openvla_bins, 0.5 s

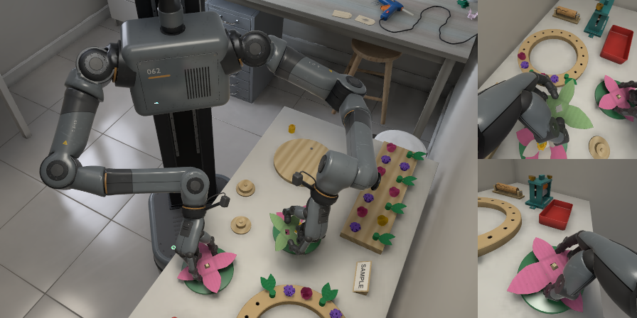R -88 279 1141, 36 76 53, -55 64 -54, 41, tips 16 9 123, 27 89 125, 6 44 69, -13 41 62. L 124 184 1082, -56 33 76, -24 -94 22, 22, tips 17 -20 108, 26 -73 108, 6 -44 67, -13 -42 60. Base. Camera 1069, 0 -66 -75

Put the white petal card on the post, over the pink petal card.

126 124 131 129 132 133 99 128 128 128 128 128 128 128 128 128 128 128 128 128 128 128 128 128 128 51 128 128 128 128 128 128 128 128 128 128 128 128 128 128 128
